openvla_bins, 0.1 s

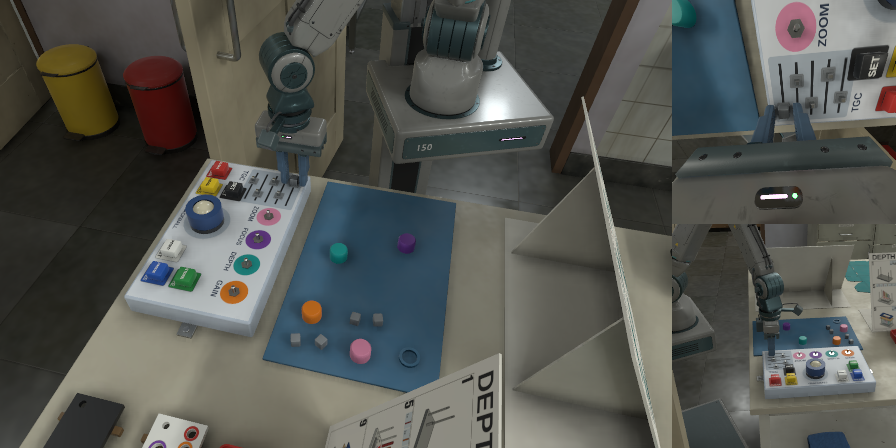R -76 -85 890, -1 68 73, -97 -17 15, 24. Camera 645, 1 -68 -73

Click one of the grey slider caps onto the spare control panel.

128 128 128 128 128 128 66
